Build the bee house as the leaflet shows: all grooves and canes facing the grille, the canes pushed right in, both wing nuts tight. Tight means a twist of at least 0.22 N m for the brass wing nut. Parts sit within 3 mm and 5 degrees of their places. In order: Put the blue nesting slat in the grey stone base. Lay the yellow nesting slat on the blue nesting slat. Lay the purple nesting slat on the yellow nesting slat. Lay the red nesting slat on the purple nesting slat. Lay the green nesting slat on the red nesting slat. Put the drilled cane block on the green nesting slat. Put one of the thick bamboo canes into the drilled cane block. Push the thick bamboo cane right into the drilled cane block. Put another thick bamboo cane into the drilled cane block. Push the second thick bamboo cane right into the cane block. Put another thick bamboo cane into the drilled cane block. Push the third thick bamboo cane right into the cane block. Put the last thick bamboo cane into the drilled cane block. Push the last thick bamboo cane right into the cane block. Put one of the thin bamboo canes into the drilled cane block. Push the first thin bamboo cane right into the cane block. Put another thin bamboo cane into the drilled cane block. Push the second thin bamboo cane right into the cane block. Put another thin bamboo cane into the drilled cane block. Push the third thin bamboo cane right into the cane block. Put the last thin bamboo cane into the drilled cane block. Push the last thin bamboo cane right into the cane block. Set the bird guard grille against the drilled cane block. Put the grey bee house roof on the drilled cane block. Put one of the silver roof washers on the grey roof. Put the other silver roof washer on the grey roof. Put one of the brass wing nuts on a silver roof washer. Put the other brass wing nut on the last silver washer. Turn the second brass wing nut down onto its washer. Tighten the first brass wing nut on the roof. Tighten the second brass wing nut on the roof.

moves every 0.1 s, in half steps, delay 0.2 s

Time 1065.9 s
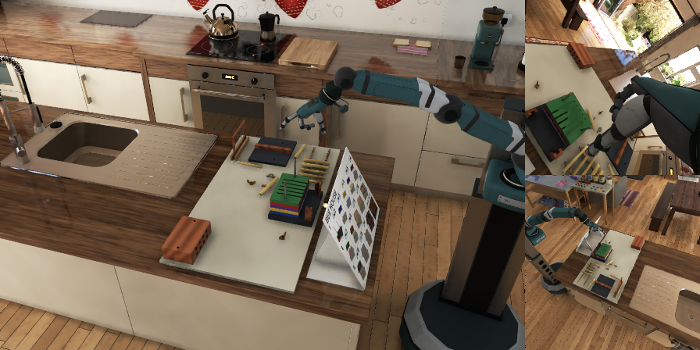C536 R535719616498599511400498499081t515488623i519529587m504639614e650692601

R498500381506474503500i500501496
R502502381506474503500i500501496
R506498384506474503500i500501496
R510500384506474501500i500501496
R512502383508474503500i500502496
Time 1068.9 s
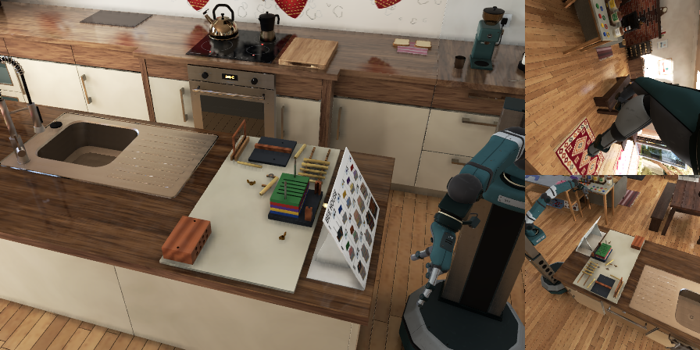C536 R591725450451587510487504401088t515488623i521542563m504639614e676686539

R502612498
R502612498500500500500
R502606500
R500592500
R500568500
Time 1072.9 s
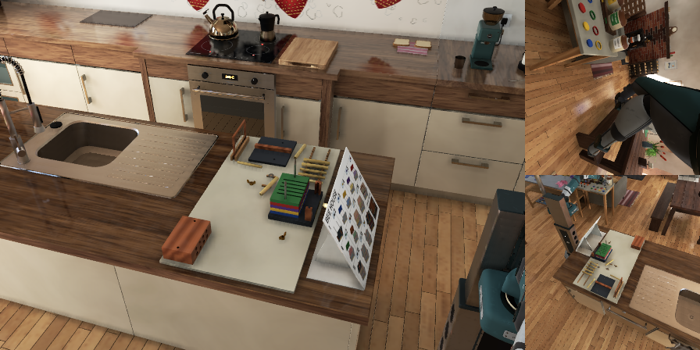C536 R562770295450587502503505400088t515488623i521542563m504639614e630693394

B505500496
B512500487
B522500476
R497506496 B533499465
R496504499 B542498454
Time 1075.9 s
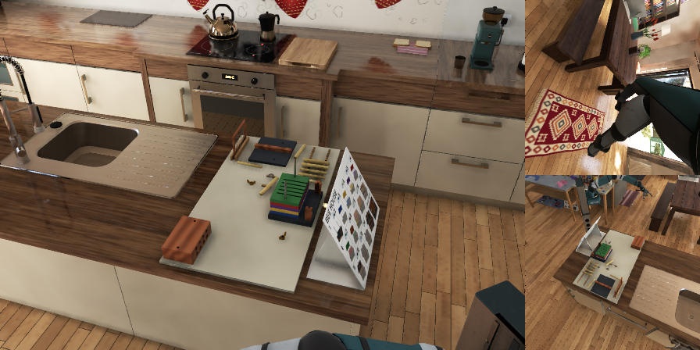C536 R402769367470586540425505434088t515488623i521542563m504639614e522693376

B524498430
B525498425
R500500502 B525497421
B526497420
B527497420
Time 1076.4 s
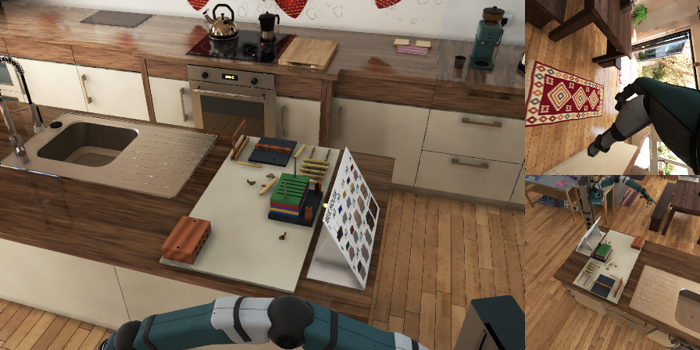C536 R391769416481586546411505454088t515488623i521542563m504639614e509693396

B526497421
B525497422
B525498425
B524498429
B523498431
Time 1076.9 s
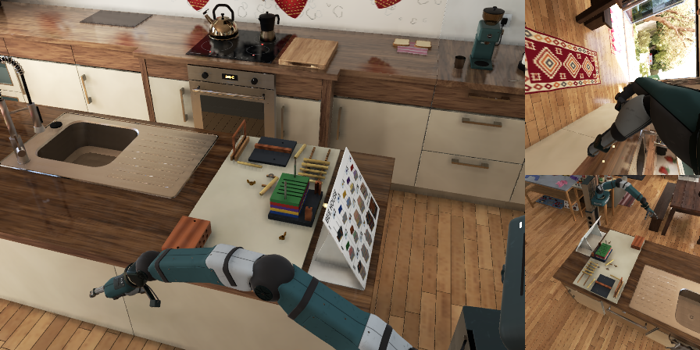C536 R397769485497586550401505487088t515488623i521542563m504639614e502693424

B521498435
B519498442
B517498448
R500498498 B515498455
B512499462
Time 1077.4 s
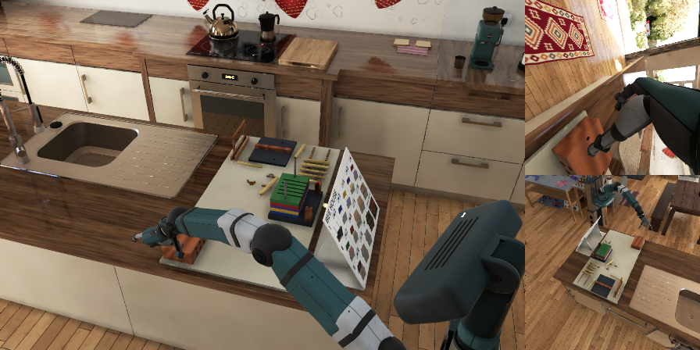C536 R414770529509586549401505510088t515488623i521542563m504639614e502693448

B509499470
R500498498 B507499477
B505499485
R498500498 B502499493
R498500498
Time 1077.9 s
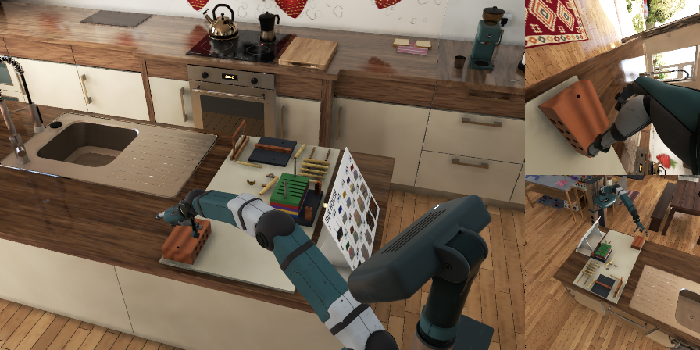C536 R428769552516586548403505524088t515488623i521542563m504639614e504693460

hold
hold
hold
hold
hold
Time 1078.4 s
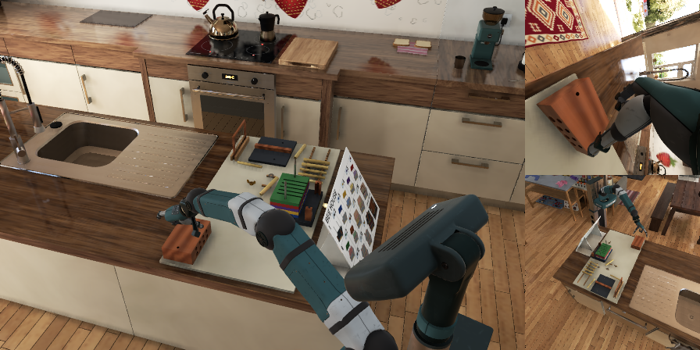C536 R429769553516587548403505524088t515488623i521542563m504639614e504693461

hold
hold
hold
R502510502 B500500500
R505524507
R510544515502502500500
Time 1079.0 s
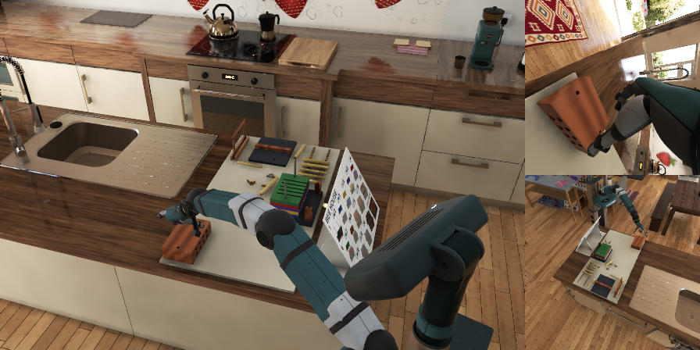C536 R429769553516587548403505524088t515488623i521542563m504639614e505693461

R511554520
R510548515
R507532509
R503516504500500500500
hold
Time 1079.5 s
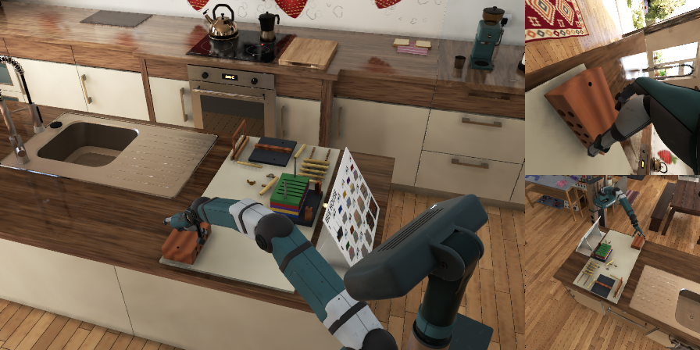C536 R431781557517586548403505525088t515488623i521542563m504639614e504699464

hold
hold
R500512500
R500526500
R500536500
R498536500
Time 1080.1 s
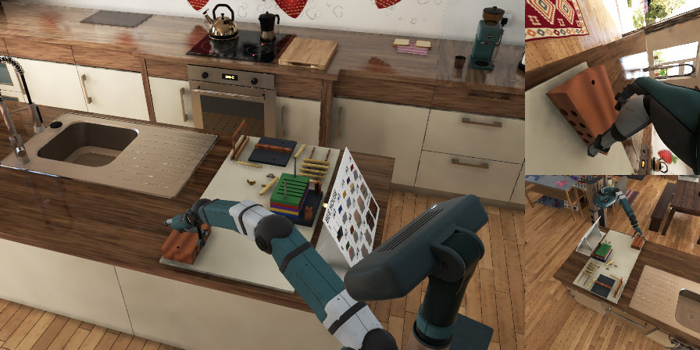C536 R432783557517586548403505526088t515488623i521542563m504639614e504701465

R500534498
R500526500
R500514500
hold
Ri499501501
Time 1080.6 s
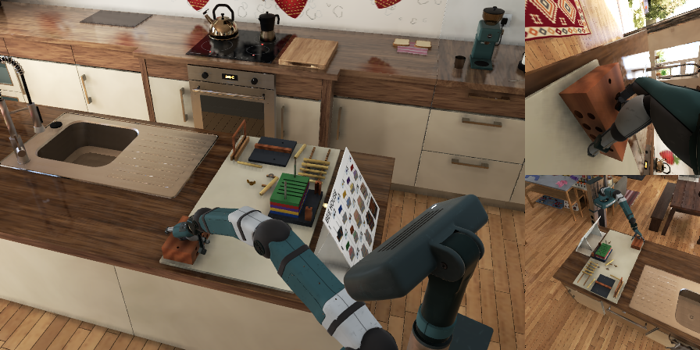C536 R432792557517586548403505526088t515488623i521542563m504639614e502706466

hold
Rt499510501i499502501m500491505
Rt498516502i499502501m500486508
Rt498529503m500486508
Rt498524502i501500502m499485507
Rt498524500i502499502m498485506
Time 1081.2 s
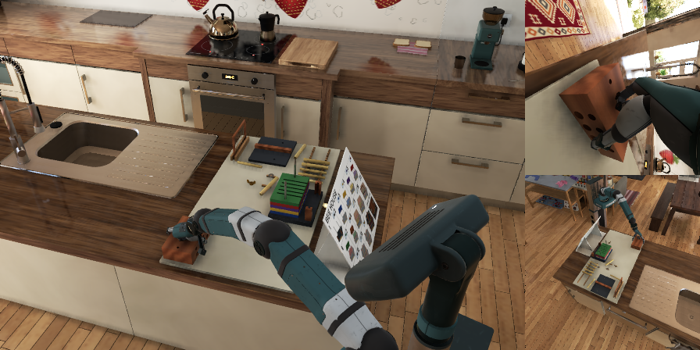C536 R431792557516586548403504526071t514500625i520543563m504629620e502706466

Rt496525500i502498501m496485506
Rt494525499i502497500m496485506
Rt494525499i501498498m496485506
Rt495524498i499499496
Rt497523499i497501496m500484506
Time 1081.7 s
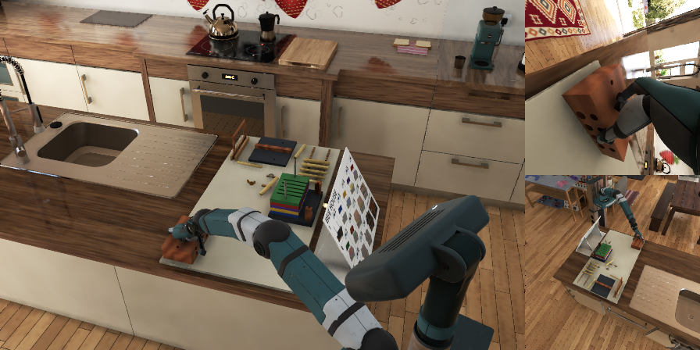C536 R431792557517586548403504526062t509507626i522540565m499628620e502706466

Rt499523499i498503497
hold
hold
R502492502500500500500
R502480502
R500468500t504522500i500499504
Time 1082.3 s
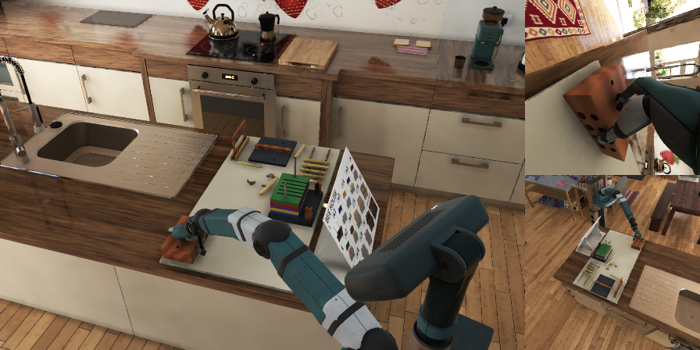C536 R431792557517586548403504526063t509508626i520543560m498628620e502706466

R501464496t505521500
R498474498t504520500i501499506
Rt498519499i501499506
R500496500t493519499i501500504m502483507
Rt489520498i501500499m503483507
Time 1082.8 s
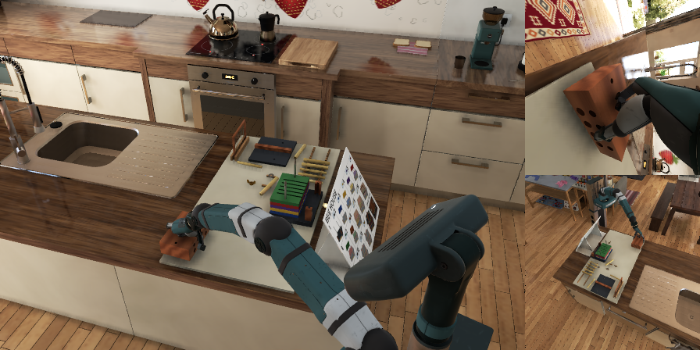C536 R431786557517586548403505526061t515509627i520542565m497629619e503702465

Rt487520497i500501494
hold
hold
R508488501
R520476503500502500500
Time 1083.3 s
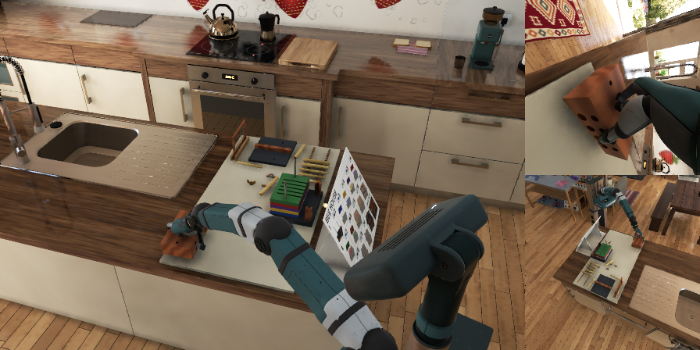C536 R431786557517586548403505526062t504509626i521542563m500629619e503702465

R535458507500506502500
R551444509500508500500
R565430513500508500500
R571422514500510500500
R575420516500510500500
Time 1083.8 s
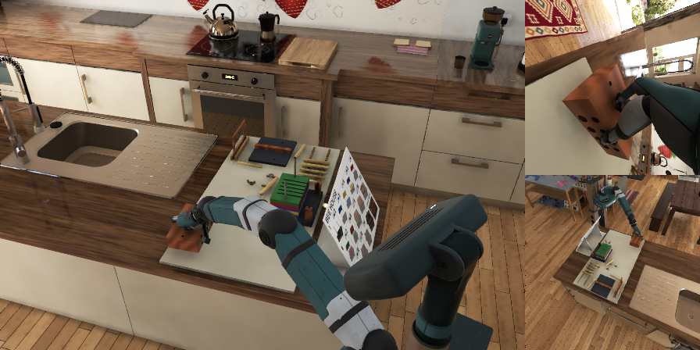C536 R438778558518586547404504529062t503509625i521542562m500629619e507694464

R575420516500510500500
R575420516500512500500
R575420516498512500500
R575420516498512500500
R575420516500510500500
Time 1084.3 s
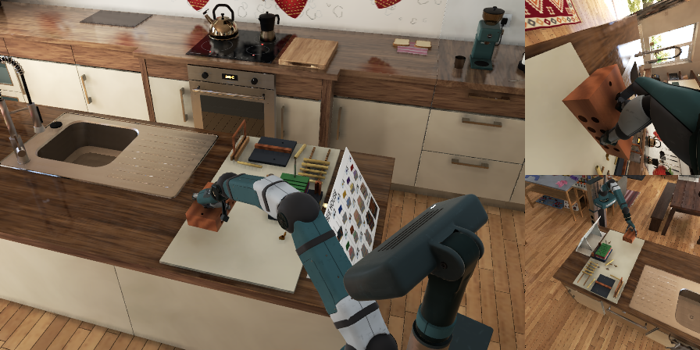C536 R458758562522586545408504538062t503509625i521542562m500629619e518679460

R575420516500510500500
R576420516500512500500
R576420516500512500500
R577422514498512500500
R578424517498512500500
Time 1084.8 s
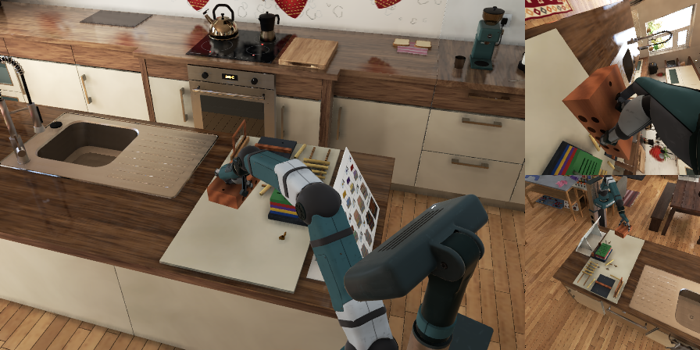C536 R477737566527586542412505547062t503509625i521542562m500629619e529669456

R582428519500512500500
R588436518500514500500
R592440519500514500500
R594448519500516500500
R598454521500516500500
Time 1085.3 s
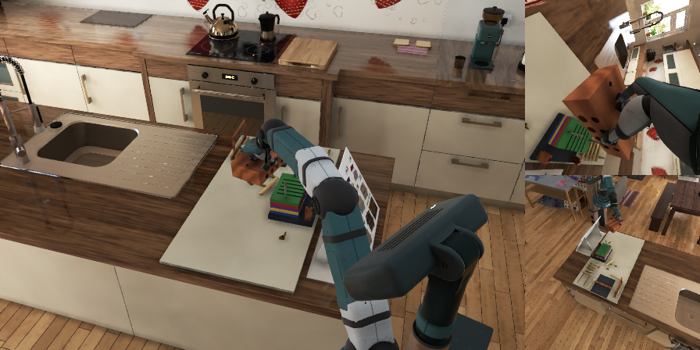C536 R496719570532587538418505556062t503509625i521542562m500629619e537664453

R602460522500516500500
R604468522500518500500
R606476522500518500500
R606482522500518500500
R608488523500518500500
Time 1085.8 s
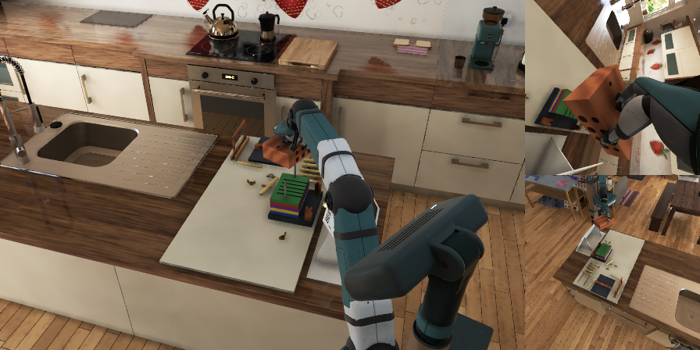C536 R522707575537587532427506568062t503509625i521542562m500629619e545664454

R608494521500516500500
R610496521500516498500
R610496521500516500500
R608498523502518500500
R606498522502516500500
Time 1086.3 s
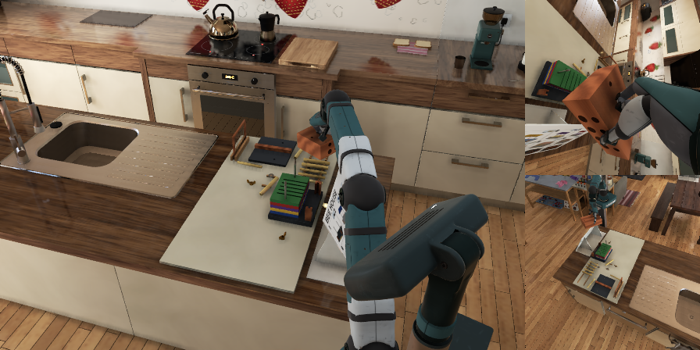C536 R550704580542587525439507579062t503509625i521542562m500629619e553667459

R600498520500514500500
R589498516500512500500
R565498513500510500500
R541496508
R520496503502502498500
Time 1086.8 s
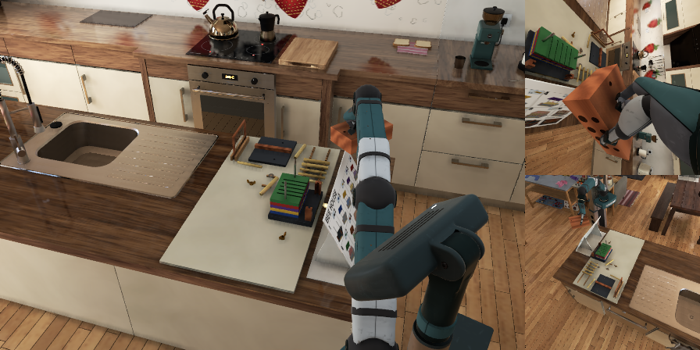C536 R579704586545587517453507588062t503509625i521542562m500629619e562676468

hold
hold
hold
B500500501
B499500507
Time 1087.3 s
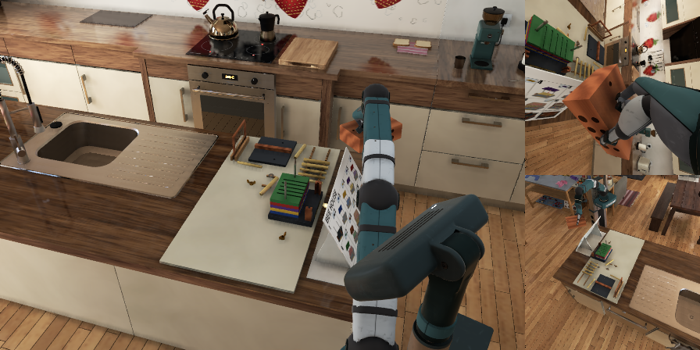C536 R585704587546587517455507589062t503509625i521542562m500629619e564679470

B497500519
R496496497 B495500534
B493500547
R496498497 B491500557
B490499566
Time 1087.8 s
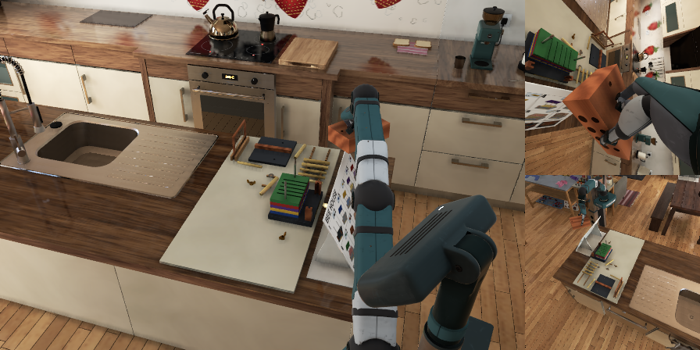C536 R575704587545587519450507586062t503509625i521542562m500629619e561678469

B489499572
R498496500 B489499574
B489499574
B489499572
B490499567
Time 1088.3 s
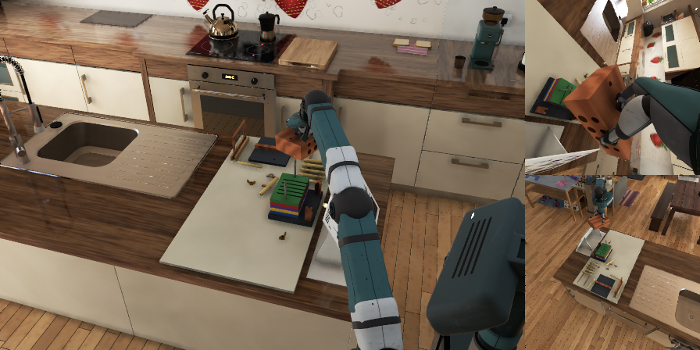C536 R527704580538587531428507569062t503509625i521542562m500629619e548678463

B491499559
B492500549
B494500537
R502498500 B497500524
R502498500 B498500512
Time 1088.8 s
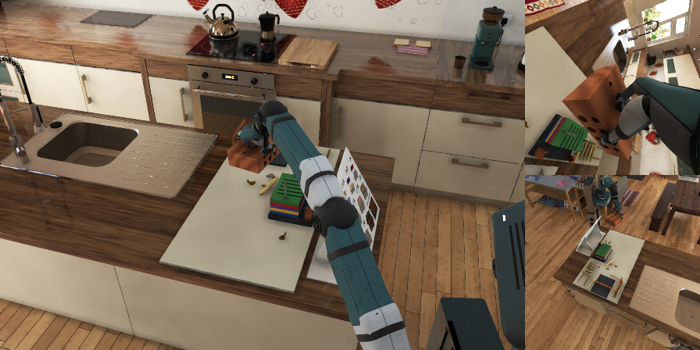C536 R494704565531587538416507553062t503509625i521542562m500629619e537678454

R502498500 B495500512
B487500526
R501494496 B477499543
B470498556
B466498561
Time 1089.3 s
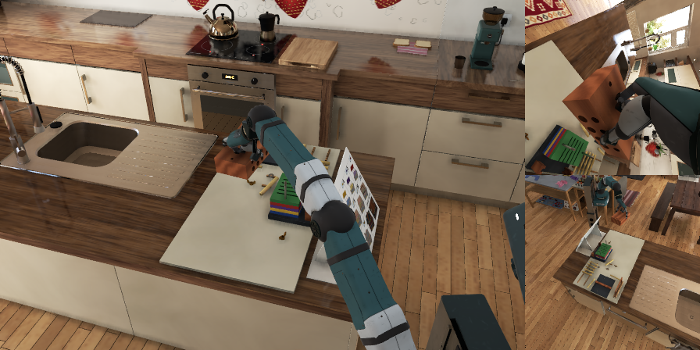C536 R483704557527587541411507545062t503509625i521542562m500629619e536678451

R500498500 B466498560
B470499554
B477499543
B486499527
R498500500 B494500511
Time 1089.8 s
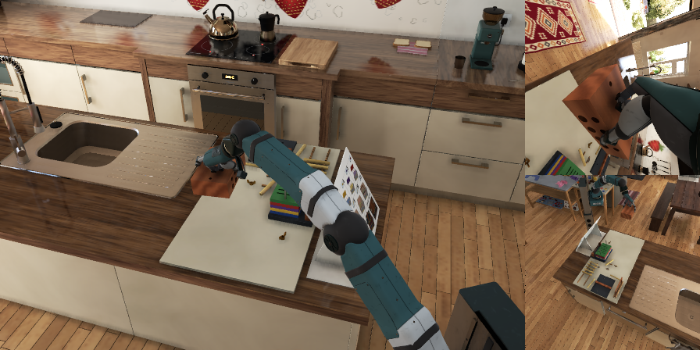C536 R467704534518587546403507525062t503509625i521542562m500629619e541678442

R500500502 B495500504
B489500507
B480499513
B472499516
R504494499 B465499518
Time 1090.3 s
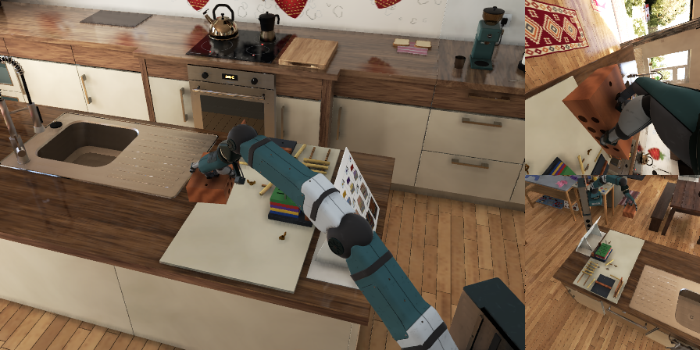C536 R465705529516587546402507520062t503509625i521542562m500629619e544678440

B459499522
R502496498 B453499527
B447498530
B442498534
R500498500 B439498536
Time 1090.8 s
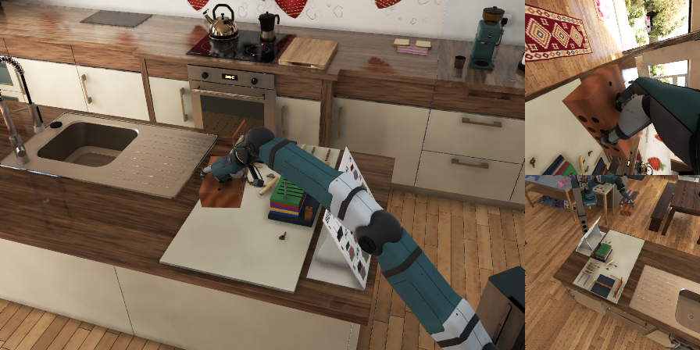C536 R475704524512587548401507511062t503509625i521542562m500629619e559678441

B435498538
B431497540
B429497542
B428497542
B428497541
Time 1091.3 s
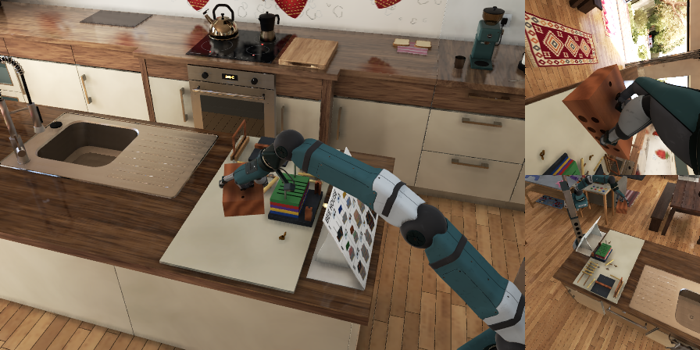C536 R490704516505587549400507497062t503509625i521542562m500629619e585678447

B428497542
B429497542
B431497541
B434497538
B437498536
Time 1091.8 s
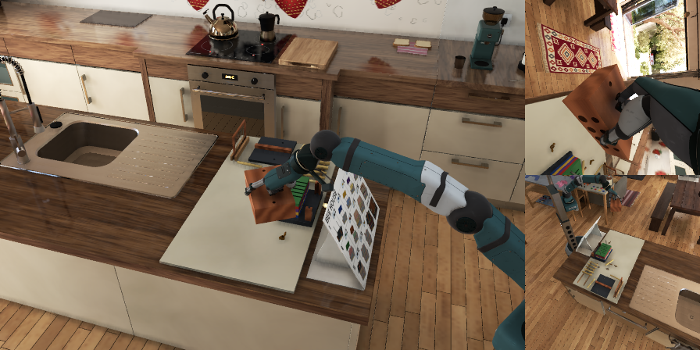C536 R508704511497587549402507481062t503509625i521542562m500629619e613678457

B441498534
B446498532
B451498529
B457499524
R500498500 B463499520
